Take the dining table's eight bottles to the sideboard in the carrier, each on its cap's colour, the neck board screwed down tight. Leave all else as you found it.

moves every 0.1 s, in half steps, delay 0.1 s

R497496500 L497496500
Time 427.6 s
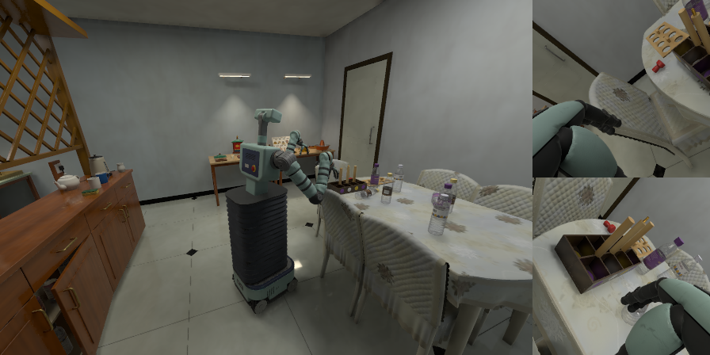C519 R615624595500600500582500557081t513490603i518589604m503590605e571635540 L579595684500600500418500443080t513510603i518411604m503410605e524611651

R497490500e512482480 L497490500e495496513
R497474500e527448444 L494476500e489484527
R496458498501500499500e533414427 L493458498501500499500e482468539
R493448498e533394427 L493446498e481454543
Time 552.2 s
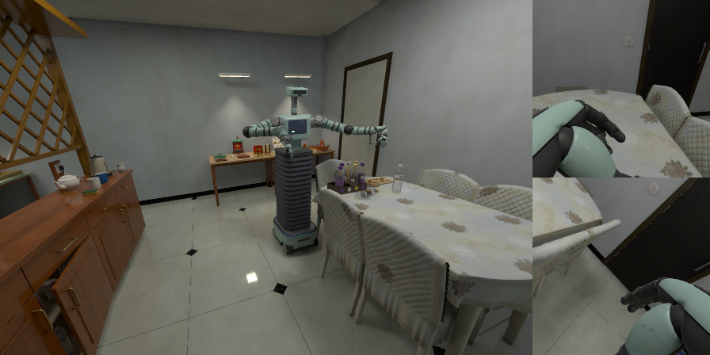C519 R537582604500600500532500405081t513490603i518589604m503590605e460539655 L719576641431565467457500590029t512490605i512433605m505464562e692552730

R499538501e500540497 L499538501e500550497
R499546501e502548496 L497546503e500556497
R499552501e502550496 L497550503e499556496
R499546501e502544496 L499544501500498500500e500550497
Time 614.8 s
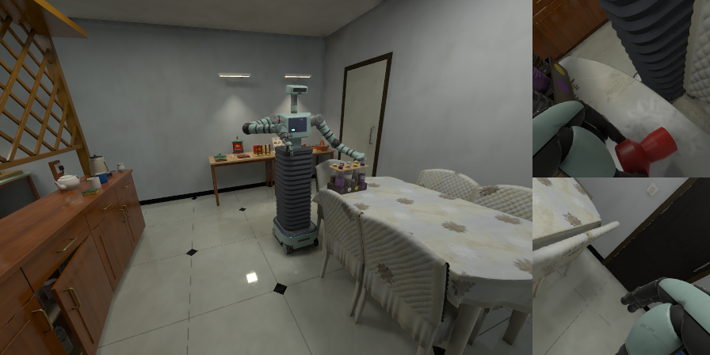C519 R537577604500600500532500405081t513490603i518589604m503590605e460532655 L697657701516596524590476535023t513487605i512440605m505463554e668585748

L498396507479510495500e507490565
L500394506475510497500
L500396506472512497500
R499498501 L500396506470514495500
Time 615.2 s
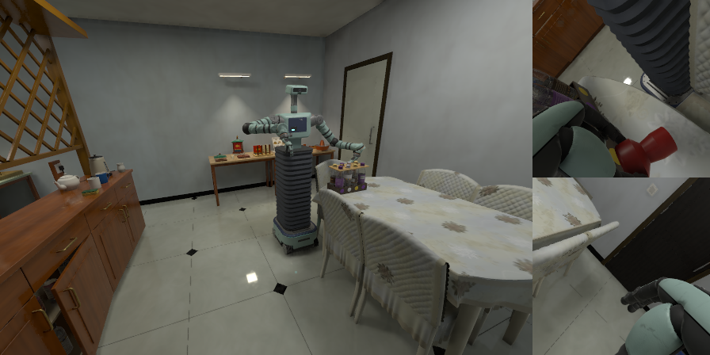C519 R537576604500600500532500405081t513490603i518589604m503590605e460532655 L697635702522597507592477533023t513487605i512440605m505462553e670583763

L500398506468514495500e507480548
L500402506466514496500e502484540
L497408506468514498500e502486534
L494418500468514498500
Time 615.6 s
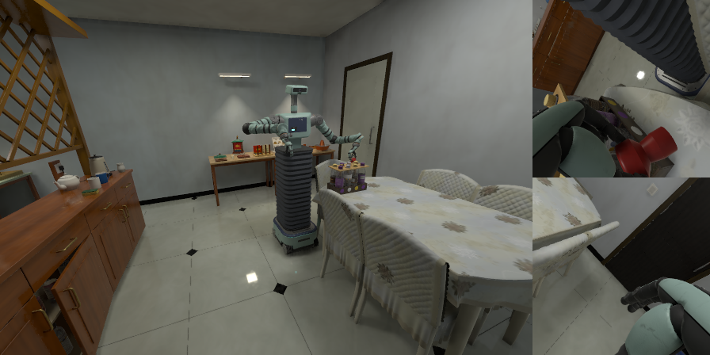C519 R537576604500600500532500405081t513490603i518589604m503590605e460532655 L697613702525595481594481528023t513487605i512440605m505462553e672578775

L490432490466514499500
L484444477466514499500
L475458465467514501500
L467474454467514501500
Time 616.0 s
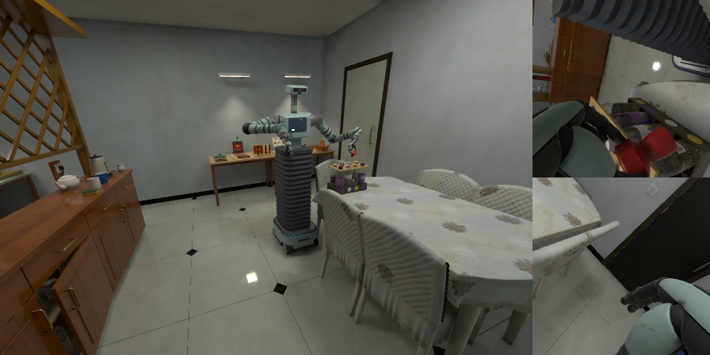C519 R537576604500600500532500405081t513490603i518589604m503590605e460532655 L694598699523586455596485522023t513487605i512440605m505462553e671578778

L463484444466514502500e466544455
L458490438466514502500
L455496432467514503500
L452498430467514503500
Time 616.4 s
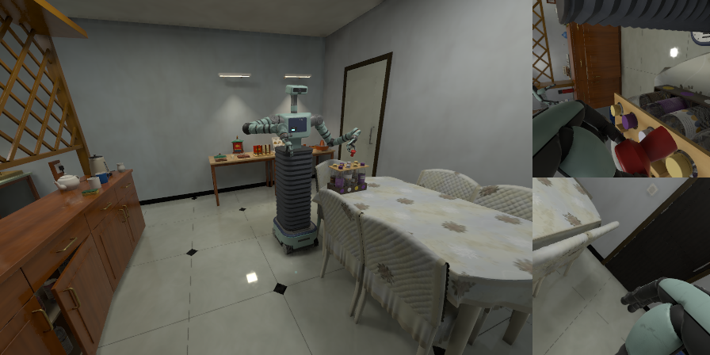C519 R537577604500600500532500405081t513490603i518589604m503590605e460532655 L685594684515570430599492513023t513487605i512440605m505462553e662588766

L449496427467514503500
L449498424469514505500e449530429
L449500424469514505500e447526427
L456512434474512505500
